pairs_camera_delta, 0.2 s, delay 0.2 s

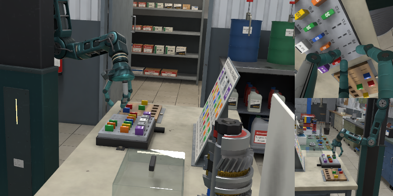R -101 20 1413, -2 97 24, -39 -23 89, 30, tips 0 -16 153, 32 19 152, -14 8 152. Base. Camera 480, 5 -97 -25

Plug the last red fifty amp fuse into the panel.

position x=+13 y=-22 z=+96 rotation rx=+0.4 ry=+0.4 rz=+0.8 thumb thumb_x=+0 thumb_y=-1 thumb_z=-1 index index_x=+0 index_y=+0 index_z=+0 middle middle_x=-1 middle_y=+0 middle_z=+0 | base forward=+0 left=+0 turn_left=+0.0
